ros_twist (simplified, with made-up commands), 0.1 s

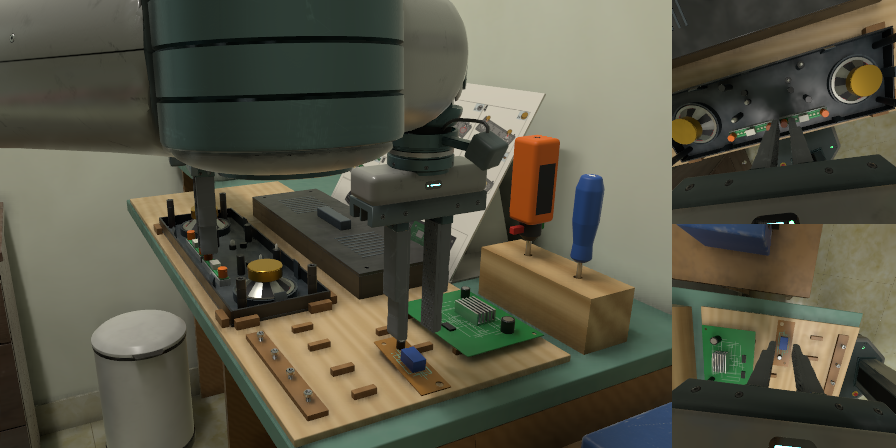R 498 -435 868, 0 0 -100, -99 16 0, 30. L 440 -37 851, 0 0 -100, -27 -96 0, 17. Base. Camera 97 -878 1167, 54 78 -31, 82 -57 -1

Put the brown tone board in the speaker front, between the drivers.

right_twist: {linear: {x: 0.000, y: 0.000, z: 0.000}, angular: {x: 0.00, y: 0.00, z: 0.00}}
right_gripper: {position: 0.030}
left_twist: {linear: {x: -0.004, y: -0.001, z: 0.005}, angular: {x: 0.00, y: 0.00, z: 0.00}}
left_gripper: {position: 0.017}
cmd_vel: {linear: {x: 0.000, y: 0.000}, angular: {z: 0.00}}
